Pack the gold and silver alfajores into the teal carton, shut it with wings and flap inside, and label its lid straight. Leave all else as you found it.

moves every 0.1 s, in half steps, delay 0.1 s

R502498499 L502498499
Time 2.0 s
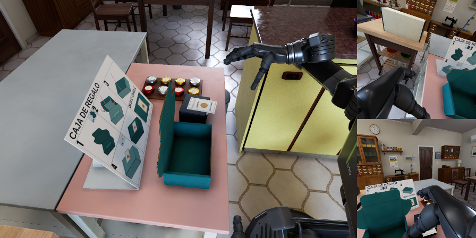C545 R546595394430566471438464570096t515488623i521606624m504606625r487607622l472604602e623613452 L515621289488568572591479535096t515512623i521394624m504394625r487393622l472396602e561628200

B502496505
B506486516
B512472531
B517460545
B522452554
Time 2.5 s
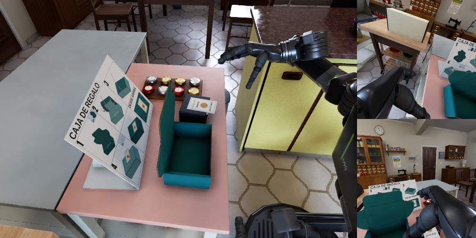C545 R540594396432566467433464565096t515488623i521606624m504606625r487607622l472604602e616613458 L516621288483568572589479541096t515512623i521394624m504394625r487393622l472396602e566628203

B524448559
B525447560
B522452555
B519459547
B513471533
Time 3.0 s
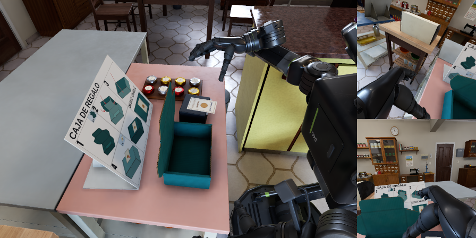C545 R519595404441566453421465550096t515488623i521606624m504606625r487607622l472604602e580613479 L518621294468568566578479559096t515512623i521394624m504394625r487393622l472396602e586628219

B507484519
hold
hold
L504498497
hold
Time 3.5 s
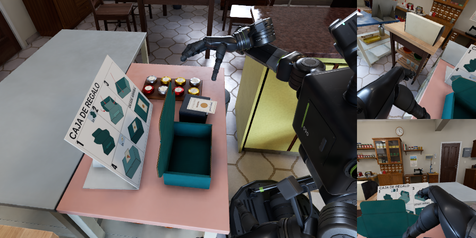C545 R515594403443566451419464546096t515488623i521606624m504606625r487607622l472604602e568612484 L519621293465568565575479563096t515512623i521394624m504394625r487393622l472396602e592628225

hold
hold
hold
hold
R504494499 L502494500
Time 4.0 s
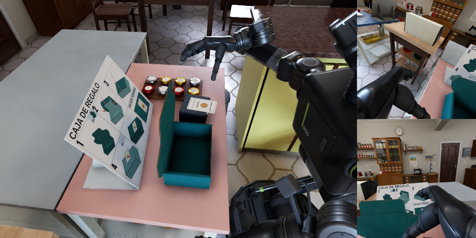C545 R514595404443566451419464546096t515488623i521606624m504606625r487607622l472604602e569613484 L519621294465568564575479563096t515512623i521394624m504394625r487393622l472396602e591628225

R504482501e495498493 L504482501e502486502
R504466501500500502500e494490489 L504466501500500502500e507470503
R506452501e497480486 L504452501e507460505
R506446501e497472484 L504446501e501456506
R502444502e499468486 L504442499e499454506
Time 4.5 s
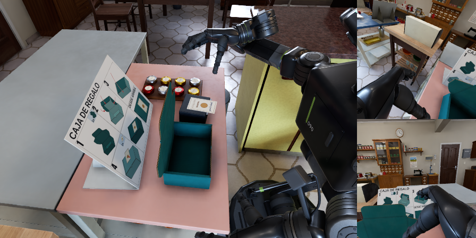C545 R515587404443565451419464546096t515488623i521606624m504606625r487607622l472604602e568610482 L520613294465568565575480563096t515512623i521394624m504394625r487393622l472396602e592623225

R500454500e502470489 L502452500e503458506
R500454500e502468489 L500454500e503460506
R500454500e504468491 L500456500e503460506
R500458500e504470491 L500458502e503462506
R500460500e505472493 L500460502e505462505
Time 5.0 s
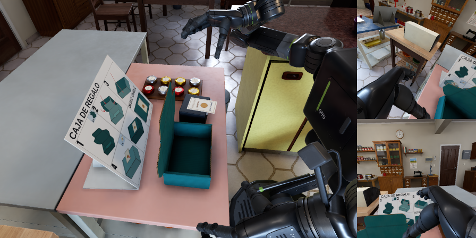C545 R515574404443566451419464546096t515488623i521606624m504606625r487607622l472604602e568601479 L520600294465568565575480563096t515512623i521394624m504394625r487393622l472396602e592612227

R500462502e507472493 L500460500e505462505
R500458502e502472491 L500458500e503462506
R500460500e500472490 L498460500e501462506
R498466498e500476488 L498464500e501466506
R498468500e500480488 L500468500e503468506
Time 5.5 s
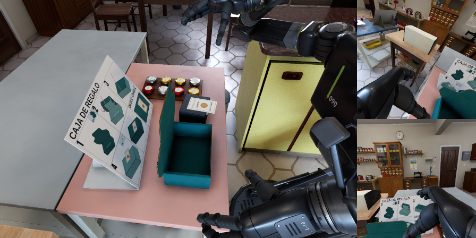C545 R515564404443566451419464546096t515488623i521606624m504606625r487607622l472604602e569594476 L519590294465568565575480563096t515512623i521394624m504394625r487393622l472396602e593602228

R498474500500500498500e502488487 L500474500e507472505
R500488500500500498500e500500488 L500488502500500498500e505484503
R500496502e498506492 Le500496502
hold
hold
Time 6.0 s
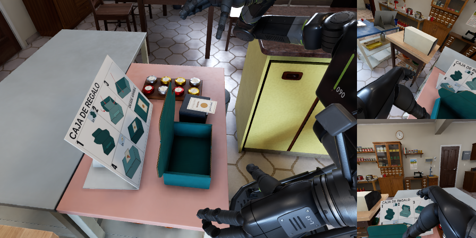C545 R515561404444566451418465546096t515488623i521606624m504606625r487607622l472604602e569592474 L519587294465568564575479563096t515512623i521394624m504394625r487393622l472396602e594597229

L500496500
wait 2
Ri501500500r500495501
R500498500m501500500r500472499l501485506
Ri502500500m502500500r501440477l505454502
Rr502442452l507437477
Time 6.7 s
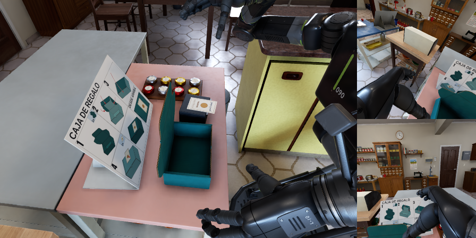C545 R514560404443566451419464546096t515488623i522605624m504606625r487597623l472601604e569592473 L519587294465568564575479563096t515512623i521394624m504394625r487393622l472396602e594597230

Rr505468448l506454454
Rr502494469l504483460
Rr500500489l501499482
Rl500501494
Rr500500498l500501496
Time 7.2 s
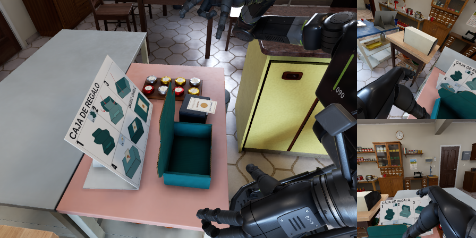C545 R514560404443566451419464546096t515488623i523606624m506606625r490541568l478539564e568592473 L519587294465568564575479563096t515512623i521394624m504394625r487393622l472396602e594597230

R500502502502498500500r500500499
R499508504504496497500
R497516507507494495500e506514501
R495526507511490492500e508522500
R494534509515486491500e513526504
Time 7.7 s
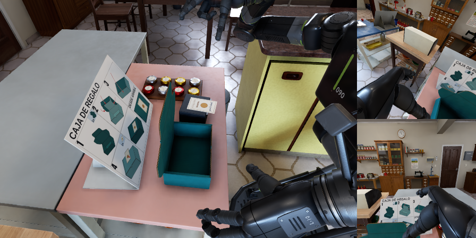C545 R514562405446569451417465543096t515488623i523606624m506606625r490540566l478539560e570593474 L519586294465568564575479563096t515512623i521394624m504394625r487393622l472396602e594597230

R492542514518482488500e517528505
R493548518520478488500e524532508
R494552520520474490500e530536508
R494558524520470490500e534538510
R497560527521468492500e539538511
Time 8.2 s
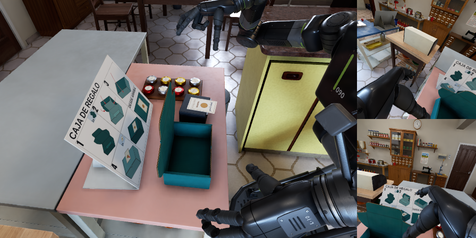C545 R513575408462581455408468521096t515488623i523606624m506606625r490540566l478539560e575601475 L519587294465568564575479563096t515512623i521394624m504394625r487393622l472396602e594597230

R500564533519466494500e547540511
R501564536520464496500e549538511
R502564540518464499500e551534510
R504562544515464503500e555532512
R505560548514466508500e560528513
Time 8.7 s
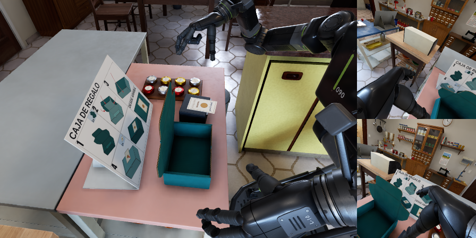C545 R513592417479590461405472486096t515488623i523606624m506606625r490540566l478539560e587611478 L519586294465568564575479563096t515512623i521394624m504394625r487393622l472396602e594597229

R506558554512468512500
R507552556511470516500
R508550560512472520500e562514512
R506544562512476522500e562506514
R507540566513480524500e560500513
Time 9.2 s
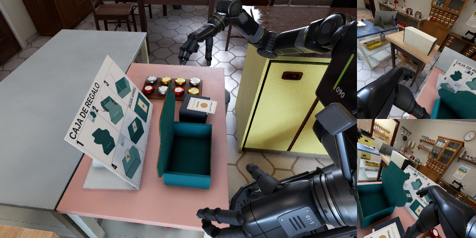C545 R515607431479591465417465457096t515488623i523606624m506606625r490540566l478539560e603617481 L519586294465568564575479563096t515512623i521394624m504394625r487393622l472396602e594597229

R505536566513486524500e557498511
R505532566513490526500e553496510
R505528568515492526500e551492510
R507522566515494524500e545490510
R506518562514496522500e540488508
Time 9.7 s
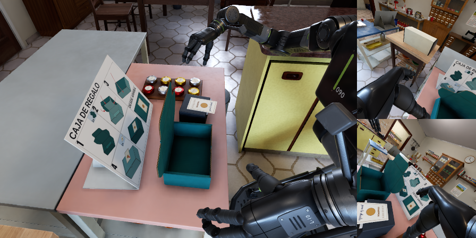C545 R516616449463589472433454442096t515488623i523606624m506606625r490540566l478539560e618617484 L519586294465568564575479563096t515512623i521394624m504394625r487393622l472396602e594597229

R505516556514498520500e534488508
R504512550514500518500e530486506
R503508544513500516500e525488505
R503504536512500512500e519488504
R503504528510500508500e515492503
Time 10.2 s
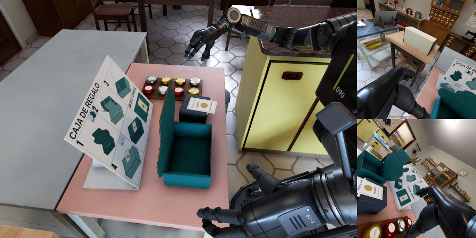C545 R517620464448583482442450435096t515488623i523606624m506606625r490540566l478539560e627614485 L519586294465568564575479563096t515512623i521394624m504394625r487393622l472396602e594597230

R502502520507502507500e511494502
R500502508e506498501
hold
hold
hold
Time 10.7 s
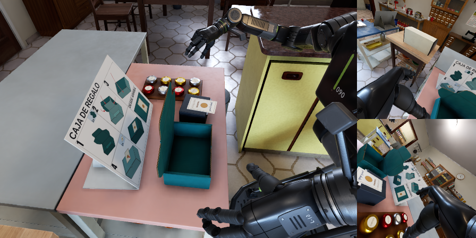C545 R517621469444582487444451433096t515488623i523606624m506606625r490540566l478539560e629613486 L519586294465568564575479563096t515512623i521394624m504394625r487393622l472396602e594597230

hold
hold
R500496498
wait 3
R494516491501500484500t500504501i500493501m500496500
R493534483502500469500t500509501i500487501m500491500
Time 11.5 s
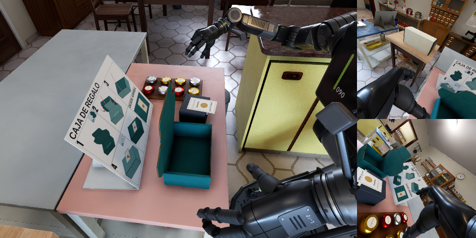C545 R517621469445582487444451433096t515488623i523605624m506606625r490540566l478539560e629613486 L519586294465568564575479563096t515512623i521394624m504394625r487393622l472396602e594597230

R490542480501500463500t500511501i501486501m500488500
R490544480501500463500t500513500i501489500m500488500
R490544480503500461500t500511500i500496500m500489500
R492544479503500461500t500505500i500496500m500495500
R492542481501500463500t500502500i500499500m501500500e445480502
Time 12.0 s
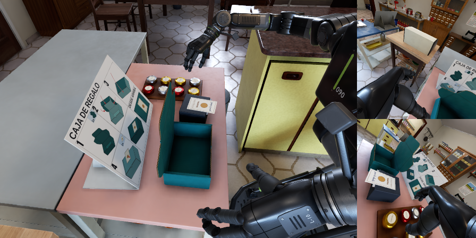C545 R516633464476596488431474432068t515505624i524588626m506589625r490540566l478539560e620598492 L519586294465568564575479563096t515512623i521394624m504394625r487393622l472396602e594597230

R493542483501500465500t500506500i500497500m500499500r500500499l501500499e443520489
R492544481503500463500t500502500i499500500m500499500r499500500l501500500
R492542481503500465500t500506500i500497500m500496500r500500499l501500499
R493528485502500477500t500498500i500501500m500498500r500500501l500499500
Ri501500500
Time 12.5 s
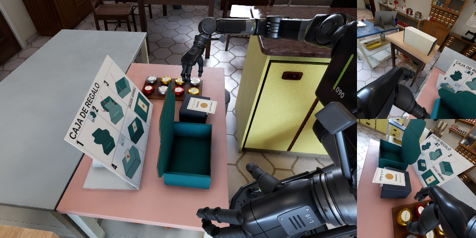C545 R515645459508599489426498432061t515510624i523585626m506587625r490540565l479539559e605601490 L519586294465568564575479563096t515512623i521394624m504394625r487393622l472396602e594597230

R502498498i500501500
Rt500499500
R502498498500500500500
R500498498
hold
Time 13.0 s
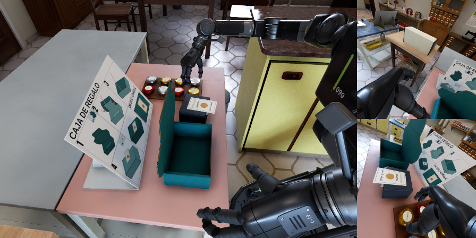C545 R515645459509599489426500433064t515507624i524586626m506586625r490540566l479539560e603602489 L519586294465568564575479563096t515512623i521394624m504394625r487393622l472396602e594597230

R498518500t500497500i500503500m500503500
R496560503
R498586502t500498500m500502500
R500574500
R500550500
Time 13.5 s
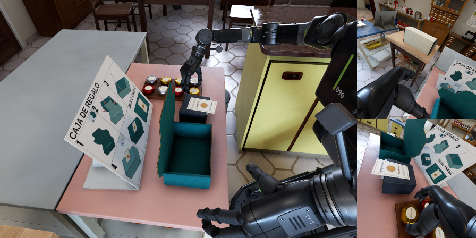C545 R515658459509599489426500432069t515505624i524589626m506589625r490540566l479539560e603607487 L519586294465568564575479563096t515512623i521394624m504394625r487393622l472396602e594597230

R500534500
R500524498
R500514498
R502512500
hold
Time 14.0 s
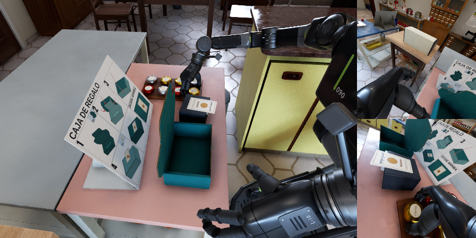C545 R514664459508599489426499433068t515505624i524589626m507588624r490540566l479539560e602611485 L519586294465568564575479563096t515512623i521394624m504394625r487393622l472396602e594597230

Rm500502501
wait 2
R502502502t500505500i500496500m499495501
R502494500
R502492500t500505500i500496500
Rt500505500i500496500m500495500
Rt500505500i500496500m500495500
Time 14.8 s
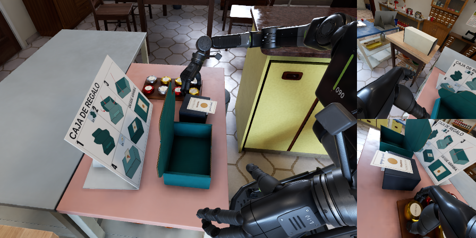C545 R515664459509599489426499432060t515509624i524585626m506583625r490540566l479539560e603610485 L519586294465568564575479563096t515512623i521394624m504394625r487393622l472396602e594597230

Ri500496500m500495500
Rt500499500i500495500m501500500
Ri500495500m500501500
Rt500503500i500499500m500498500
R500492500t500510499i500499499m500495499r500500498l500501499
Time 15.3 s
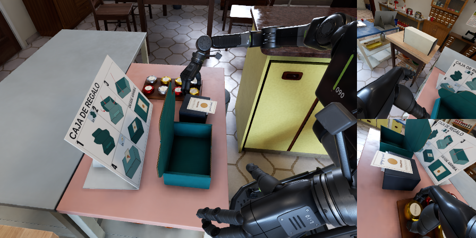C545 R515663459509599489426500432055t515510624i524580626m506581626r490540566l479539560e603610485 L519586294465568564575479563096t515512623i521394624m504394625r487393622l472396602e594597230

R500460500t501516498i499496499m500492498r500500497l501500497
R500426498t501515498i499494499r500500497l501501497
R500414490t501515498i499492499m500492498r500500497
R502424477500502500500m500491499r500500497l501501497
R502442457500506500500m500492499r500500497
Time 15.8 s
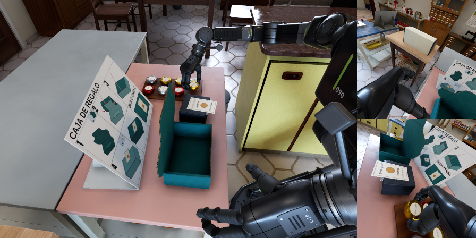C545 R515651459509599490426500433050t515514624i523580625m506579625r490540563l479540557e603605487 L519586294465568564575479563096t515512623i521394624m504394625r487393622l472396602e594597230

R500460437500510500500i500493500r500500497l500500498
R500480414500512498500r500500497l500500498
R501492400500512498500
R500498396500514500500t500515498r500501498l500501498
R501498398500514502500
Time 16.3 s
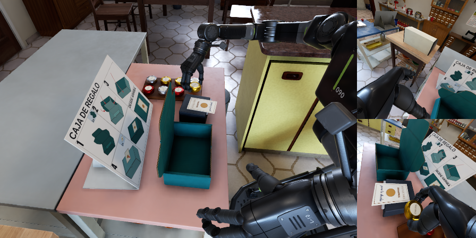C545 R515643441509599489421500439049t515514624i524579625m506578625r490540559l479540553e600605487 L519586294465568564575479563096t515512623i521394624m504394625r487393622l472396602e594597230

R498498396498514500500
R498498396498516500500t501515498r499501499l500501499
R496498395500516500500
R495498393500516500500
R493498391500516500500r500501499
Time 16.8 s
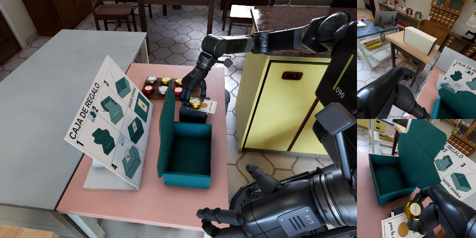C545 R514643414507599488413500450049t515514624i524578625m506578625r490541557l478542551e591614478 L519586294465568564575479563096t515512623i521394624m504394625r487393622l472396602e594597230

R493498391500516500500
R491496392500518502500
R492496394500518502500
R492498394498516500500
R492498396498516500500
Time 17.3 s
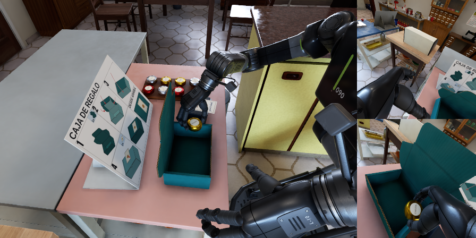C545 R511642385505599487406500465049t515514624i524578625m506578625r490542556l478542551e575624458 L519587294465568564575479563096t515512623i521394624m504394625r487393622l472396602e594597230

R492500396500516500500
R490500396500514500500
R488506407500510500500
R487510425500506502500
R494508458
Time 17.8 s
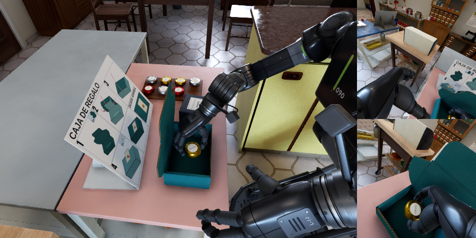C545 R508643357504599486403501477049t515514624i524578625m506578625r490542556l478542551e564628434 L519587294465568564575479563096t515512623i521394624m504394625r487393622l472396602e594597230

Rt502515498r500501500
hold
hold
hold
hold
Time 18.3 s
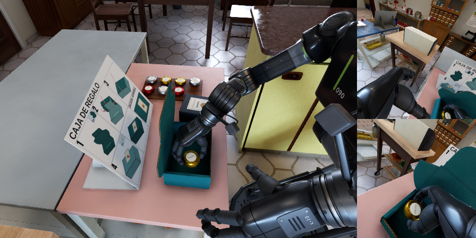C545 R507645352503599486402500478049t516514624i524579626m506578625r490543556l478542551e563629429 L519587294465568564575479563096t515512623i521394624m504394625r487393622l472396602e594597230

hold
R503498504
hold
hold
hold
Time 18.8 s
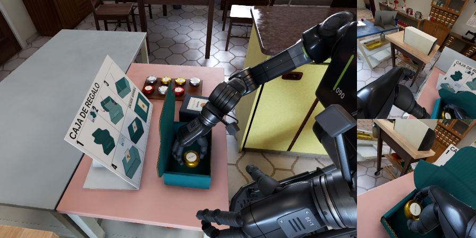C545 R507645352503599486403500478049t516514624i524579626m506578625r490543556l478542551e563629429 L519587294465568564575479563096t515512623i521394624m504394625r487393622l472396602e594597230

R498528502e507504505
R496558503e516514509
R496574503
R500572502
R500556502
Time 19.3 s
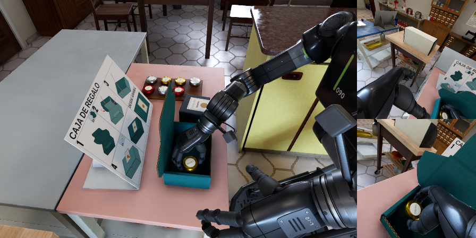C545 R506655352503599487403500478049t516514624i524579626m506578625r490543556l478542551e566631430 L519587294465568564575479563096t515512623i521394624m504394625r487393622l472396602e594597230

R502540502500502500500
R500524502
R500514502
R500506502
hold
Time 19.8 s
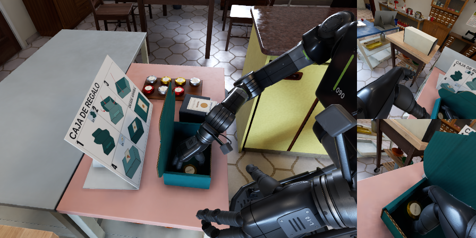C545 R506665352503599487402500478049t516514624i524579626m506578625r490543556l478542551e569635430 L519587294465568565575479563096t515512623i521394624m504394625r487393622l472396602e594597230

hold
hold
Rt500507499i500497499m500496499
Rt500501500i500499500m500499500
Rt500499500i500501500m500501500
Rt500499500i500502500m500502500
